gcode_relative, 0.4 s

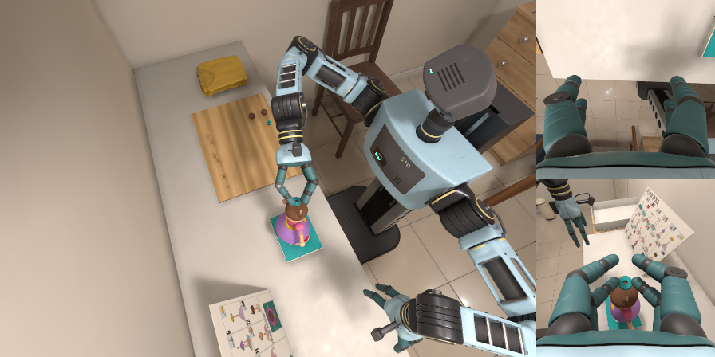R 483 40 357, 25 84 -48, 96 -28 0, 16, tips 19 -16 131, 19 16 131, -19 16 131, -19 -17 131. L 377 362 211, 0 0 -100, 0 -100 0, 112, tips 19 66 131, 19 -66 131, -19 -66 131, -19 66 131. Base. Camera 635 244 945, -16 -43 -89, -92 39 -2

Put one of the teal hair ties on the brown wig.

T1 G91 G1 X0.1 Y-1.6 Z-0.5 A0.0 B0.0 C0.0 S15.4
T1 M100 (ring) 0.0 1.2 0.3
